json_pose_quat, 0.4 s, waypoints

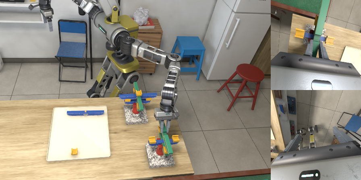R 387 -259 343, 0 0 -100, 0 -100 0, 110. L 137 755 217, 14 32 -94, 92 -40 0, 19. Base. Camera 751 1262 1204, -44 -58 -69, -84 53 10
{"right": {"position": [0.387, -0.259, 0.343], "rotation": [0.000, 1.000, 0.000, 0.000], "gripper": 0.110}, "left": {"position": [0.137, 0.755, 0.217], "rotation": [0.098, -0.823, -0.541, -0.146], "gripper": 0.019}, "base": [0.000, 0.000, 0.000]}

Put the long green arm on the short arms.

{"left": {"position": [0.135, 0.757, 0.209], "rotation": [0.099, -0.823, -0.540, -0.146], "gripper": 0.000}}
